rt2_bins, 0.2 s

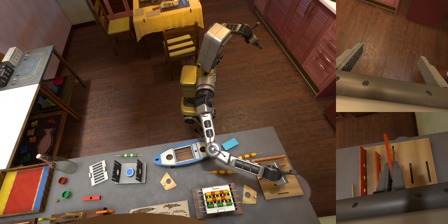R 515 -559 128, 63 23 -75, 34 -94 0, 4. L 426 378 285, 64 24 -73, 34 -94 0, 110. Base. Camera 44 -831 1226, -20 49 -85, 98 15 -15

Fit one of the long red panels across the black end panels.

0 107 120 154 129 128 143 255 128 128 128 128 128 128 0 128 128 128
